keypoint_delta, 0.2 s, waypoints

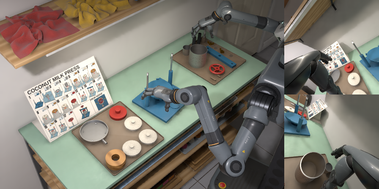R 374 1271 1806, -5 100 1, -100 -5 6, 96, tips 17 -13 122, 29 106 123, 6 107 125, -13 40 69. L 67 1168 1135, -29 94 20, 78 35 -52, 96, tips 17 13 122, 29 -106 123, 6 -107 125, -18 -107 121. Base. Camera 2236, 0 70 71, 100 0 0

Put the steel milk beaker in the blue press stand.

R484515511492499509513502488t500510502i499490501m500489500r500500498 L500500500 B500500500
